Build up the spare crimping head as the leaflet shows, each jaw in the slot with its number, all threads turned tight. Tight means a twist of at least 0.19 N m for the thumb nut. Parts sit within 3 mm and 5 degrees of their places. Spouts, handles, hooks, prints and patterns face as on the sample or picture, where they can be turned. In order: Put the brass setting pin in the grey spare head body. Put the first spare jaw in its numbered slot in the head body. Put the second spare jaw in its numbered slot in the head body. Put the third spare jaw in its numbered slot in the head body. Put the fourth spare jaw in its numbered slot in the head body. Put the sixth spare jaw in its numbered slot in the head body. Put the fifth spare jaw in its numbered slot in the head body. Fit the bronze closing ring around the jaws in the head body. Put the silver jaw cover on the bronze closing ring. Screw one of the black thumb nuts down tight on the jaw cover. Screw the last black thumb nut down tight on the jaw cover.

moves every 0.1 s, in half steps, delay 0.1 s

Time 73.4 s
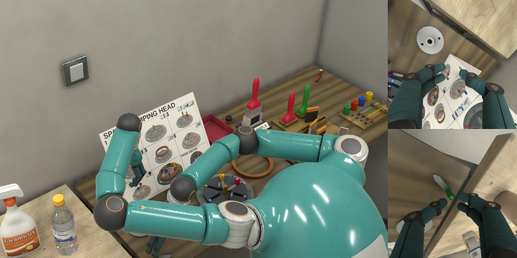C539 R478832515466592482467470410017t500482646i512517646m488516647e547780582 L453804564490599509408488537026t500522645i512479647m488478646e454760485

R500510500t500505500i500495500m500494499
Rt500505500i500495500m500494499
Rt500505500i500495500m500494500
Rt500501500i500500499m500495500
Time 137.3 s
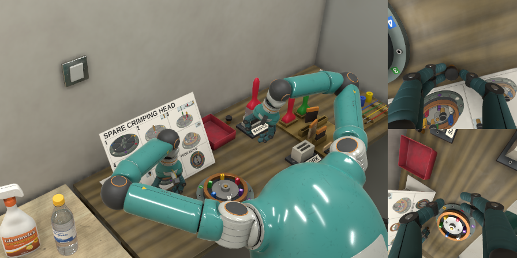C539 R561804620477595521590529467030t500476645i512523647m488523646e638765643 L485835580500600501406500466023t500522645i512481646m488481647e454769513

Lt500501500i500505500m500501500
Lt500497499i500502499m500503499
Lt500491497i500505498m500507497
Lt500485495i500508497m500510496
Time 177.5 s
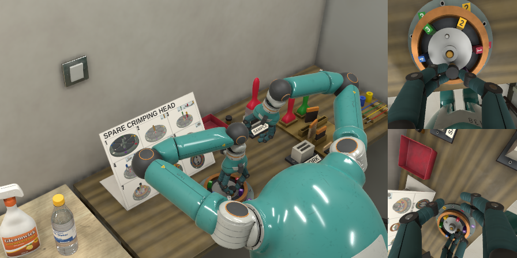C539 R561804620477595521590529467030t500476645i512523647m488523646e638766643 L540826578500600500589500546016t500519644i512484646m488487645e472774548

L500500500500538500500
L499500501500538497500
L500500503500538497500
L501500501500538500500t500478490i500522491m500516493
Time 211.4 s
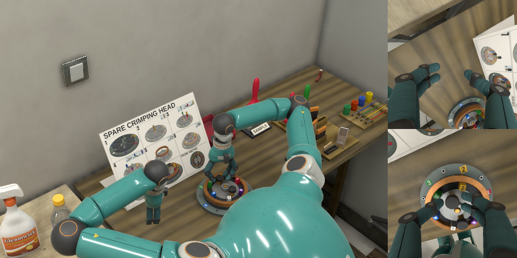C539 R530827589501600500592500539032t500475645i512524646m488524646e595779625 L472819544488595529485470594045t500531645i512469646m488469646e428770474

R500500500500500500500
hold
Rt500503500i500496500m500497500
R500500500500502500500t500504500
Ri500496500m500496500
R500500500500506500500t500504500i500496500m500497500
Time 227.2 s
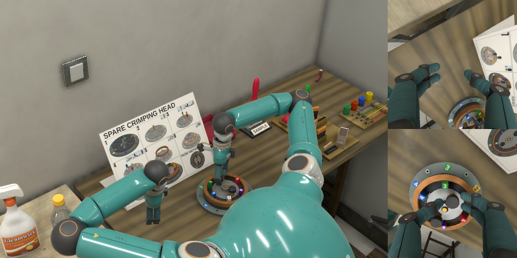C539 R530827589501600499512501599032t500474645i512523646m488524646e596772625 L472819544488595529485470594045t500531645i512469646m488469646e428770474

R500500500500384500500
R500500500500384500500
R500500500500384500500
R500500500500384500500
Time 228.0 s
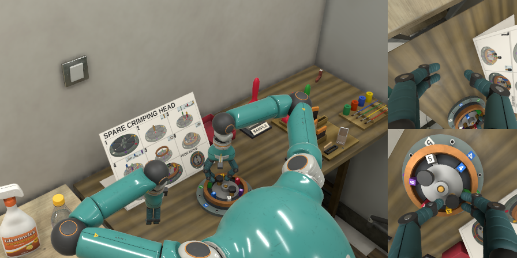C539 R530827589500600499400500493033t500475645i512524646m488525646e595775625 L472819544488595529485470594045t500531645i512469646m488469646e428770474

R500498500500384500500
R500500500500384500500
R500500500500384500500
R500500500500384500500
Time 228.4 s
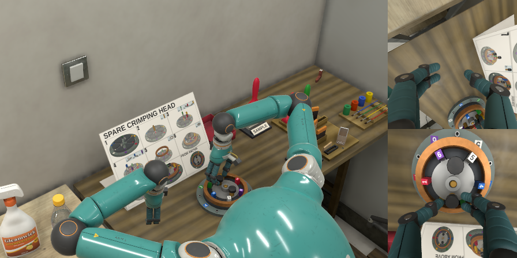C539 R530827589500600499441500420033t500475645i512524646m488525646e595775625 L472819544488595529485470594045t500531645i512469646m488469646e428770474

R500500500500384500500
R500500500500384500500e500498500
R500500500500382500500
R500500500500384500500
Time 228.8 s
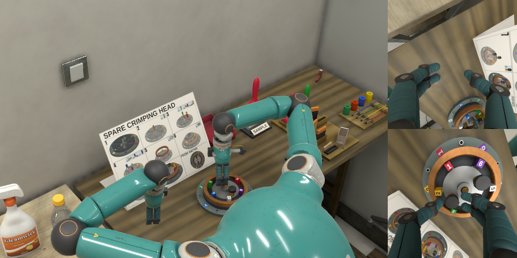C539 R530827589500600499525499403033t500475645i512524646m488525646e595776625 L472819544488595529485470594045t500531645i512469646m488469646e428770474

R500502500500386500500
R500500500500384500500
R500498500501384501500
R500500500500384500500
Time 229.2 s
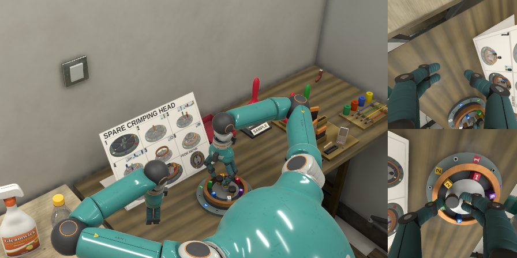C539 R530827589501600499590499456033t500475645i512524646m488525646e595778625 L472819544488595529485470594045t500531645i512469646m488469646e428770474

R500500500500384500500e501504501
R500500500500392500500
R500500500500434500500
R500500500500476500500
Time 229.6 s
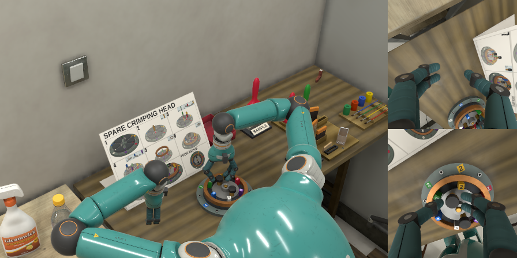C539 R530827589501600499596500528033t500475645i512524646m488525646e594779625 L472819544488595529485470594045t500531645i512469646m488469646e428770474

hold
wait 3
R500502500
hold
hold
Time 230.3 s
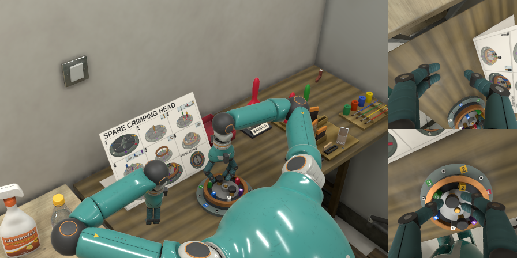C539 R530827589501600500593500538033t500475645i512524646m488525646e594780625 L472819544488595529485470594045t500531645i512469646m488469646e428770474

hold
Rt500504500i500496500m500495500
R500500500500502500500
R500500500500506500500
R500500500500516500500t500504500i500496500m500495500
R500500500500552500500
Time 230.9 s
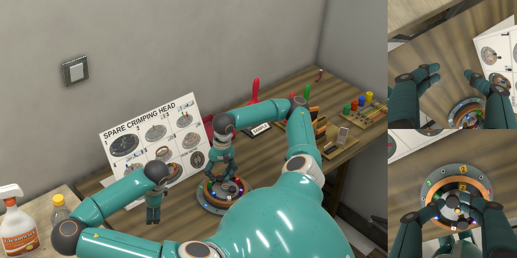C539 R530827589501600499593500536025t500478645i512520646m488520646e594780625 L472819544488595529485470594045t500531645i512469646m488469646e428770474

R500500500500590500500t500499500i500496500m500495500
R501500501500606500500t500498500i500496500m500495500e504486499
R500500500500610500500t500505499i500498500m500497499
R500500500500612500500t500519493i500491496m500489495
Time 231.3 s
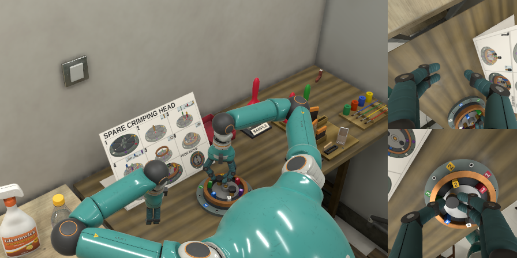C539 R530827589501600499600499490022t500478645i512517646m488517647e595779625 L472819544488595529485470594045t500531645i512469646m488469646e428770474

R499502501500610500500t500528487i500481491m500480490
R500500500500610500500t500530485i500478490m500477489
R500500500500610500500
R500500500500612500500e499490499
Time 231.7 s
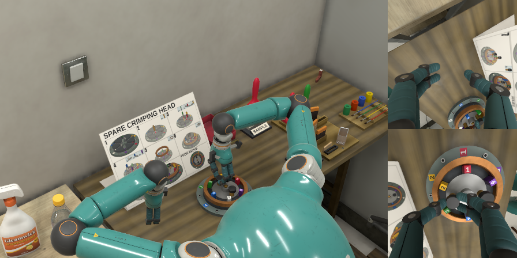C539 R530827589500600499560499420017t500482644i512515645m488515646e595778625 L472819544488595529485470594045t500531645i512469646m488469646e428770474

R500500500500612500500
R500500500500610500500
R499500499500610500500
R499500499500610500500
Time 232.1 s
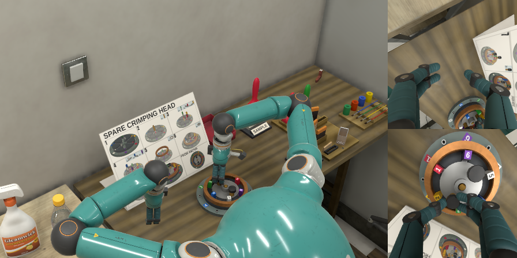C539 R530827590500600499471500404016t500482644i512515645m488515646e595776625 L472819544488595529485470594045t500531645i512469646m488469646e428770474

R499500499500610500500e500492500
R499500499500610500500
R499498499500612500500
R500500500500612500500
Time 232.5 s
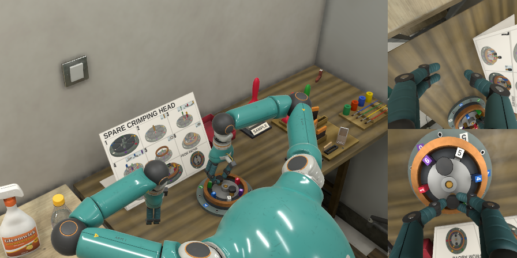C539 R530827589501600500410500457016t500482645i512515645m488515646e595775625 L472819544488595529485470594045t500531645i512469646m488469646e428770474

R500500500500606500500
R499498499500578500500e503488500
R497500500500552500500
R499500501500540500500
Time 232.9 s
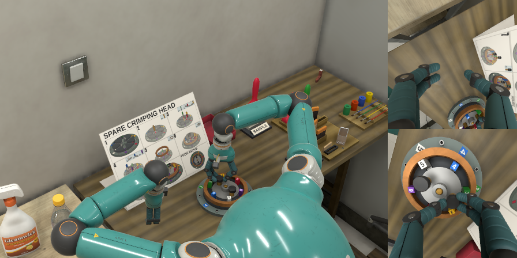C539 R530827589501600499404501529016t500482645i512515645m488515646e595774625 L472819544488595529485470594045t500531645i512469646m488469646e428770474

R499498501500536500500
R499500501500536500500
R499500501500536500500
R499498501500536500500
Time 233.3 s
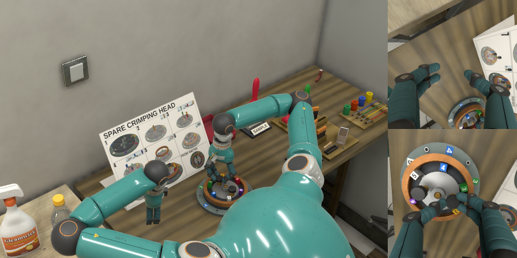C539 R530828589501600499417501555016t500482645i512515645m488515646e596773625 L472819544488595529485470594045t500531645i512469646m488469646e428770474

R499500501500536500500
R499500501500538500500
R499498501500536500500
R499500501500536500500
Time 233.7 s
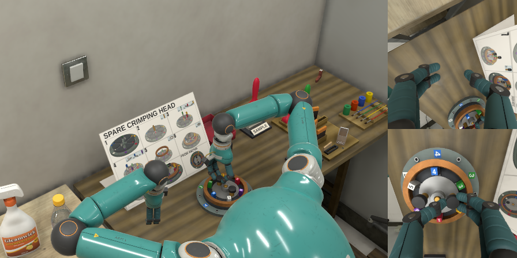C539 R530828589501600499432501573016t500482645i512515645m488515646e596773625 L472819544488595529485470594045t500531645i512469646m488469646e428770474

R499500501500542500500
R499498501500568500500
R499500501500594500500
R499500501500608500500
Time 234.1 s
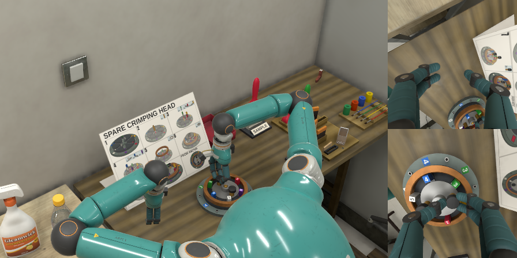C539 R530828589501600499467501594016t500482645i512515645m488515646e596773625 L472819544488595529485470594045t500531645i512469646m488469646e428770474

R500498500500610500500e501488499
R500500500500610500500
R500500500501602499500
R500498500500566500500
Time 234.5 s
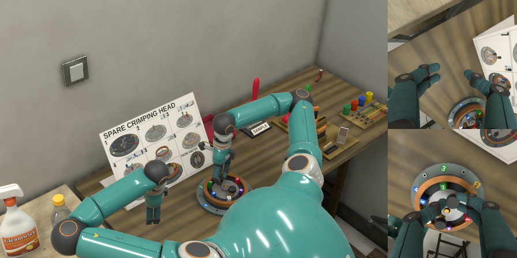C539 R530828589500600499546501589016t500482644i512515645m488515646e596771625 L472819544488595529485470594045t500531645i512469646m488469646e428770474

hold
R500500500500504500500
hold
hold
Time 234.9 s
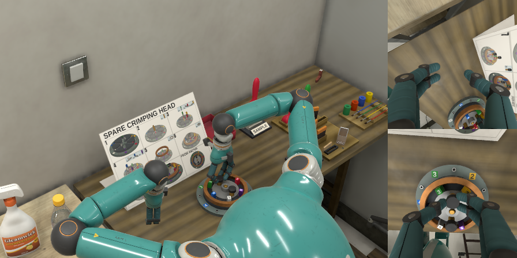C539 R530828589500600499570500572016t500482644i512515645m488515646e596771625 L472819544488595529485470594045t500531645i512469646m488469646e428770474

Rt500522490i500483493m500483493
R500498500500498500500t500508497i500494498m500494498
Rt500499500i500501500m500501500
R500500500500494500500t500498500i500502500m500502500
R500500500500478500500t500497500i500503500m500503500
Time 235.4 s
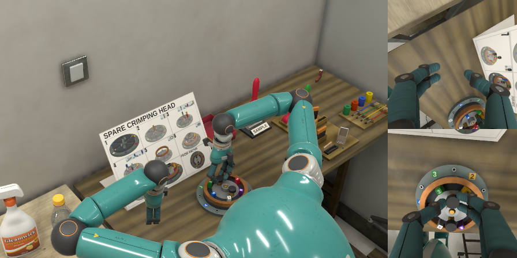C539 R530828589500600499569500572018t500481645i512516646m488516646e596771625 L472819544488595529485470594045t500531645i512469646m488469646e428770474

R500500500500456500500t500497500i500504500m500504500
R500500500500424500500t500495500i500506500m500507500
R500500500500398500500t500497500m500505500
R500500500500386500500e500500500
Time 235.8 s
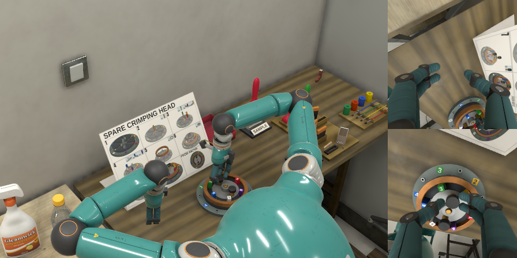C539 R530827589500600500542500591028t500476645i512521646m488521646e596772625 L472819544488595529485470594045t500531645i512469646m488469646e428770474

R500500500500384500500
R500500500500384500500
R500500500500384500500m500501500
R499498501500382500500
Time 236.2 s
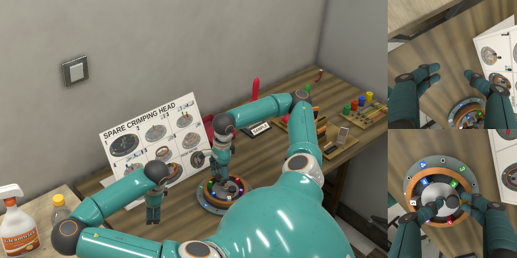C539 R530827589500600500458501591032t500475645i512524646m488524646e595773625 L472819544488595529485470594045t500531645i512469646m488469646e428770474

R500500500500384500500
R500500500500384500500e500500500
R500500500500384500500
R500500500500384500500
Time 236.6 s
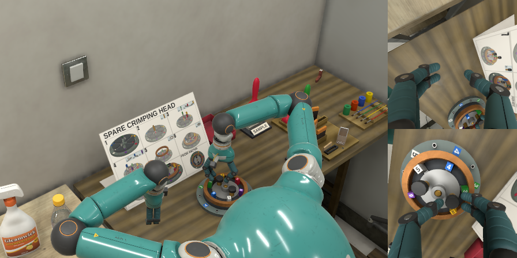C539 R530827589500600499403500526033t500475645i512524646m488525646e595774625 L472819544488595529485470594045t500531645i512469646m488469646e428770474

R500500500500384500500
R500500500500384500500
R500500500500384500500
R500500500500384500500e500498500
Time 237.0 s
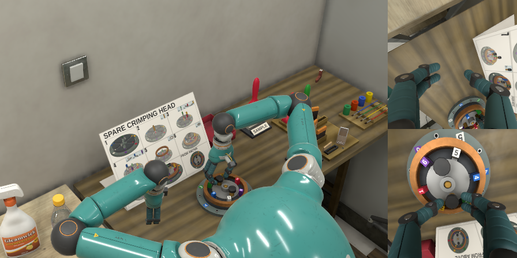C539 R530827589500600499418500443033t500475645i512524646m488525646e595776625 L472819544488595529485470594045t500531645i512469646m488469646e428770474

R500500500500384500500
R500500500500382500500
R500500500500382500500
R500500500500384500500
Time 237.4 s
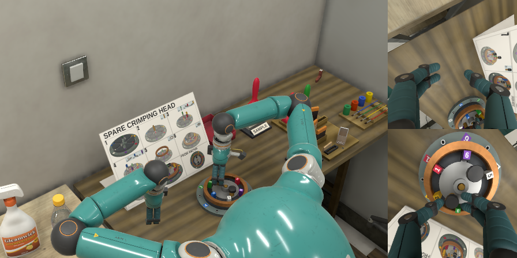C539 R530827589501600499492499400033t500475645i512524646m488525646e595776625 L472819544488595529485470594045t500531645i512469646m488469646e428770474

R500500500500384500500
R500500500501384501500
R500500500500384500500e501500501
R500500500500384500500
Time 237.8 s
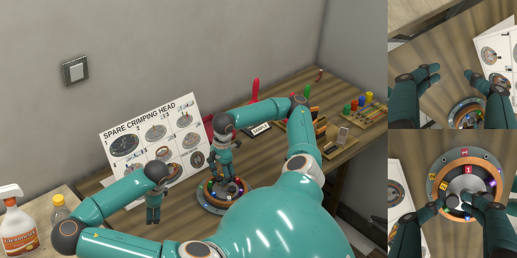C539 R530827589500600499571499430033t500475645i512524646m488525646e595778625 L472819544488595529485470594045t500531645i512469646m488469646e428770474

R500500500500384500500
R500500500500384500500
R500500500500392500500
R500500500500434500500
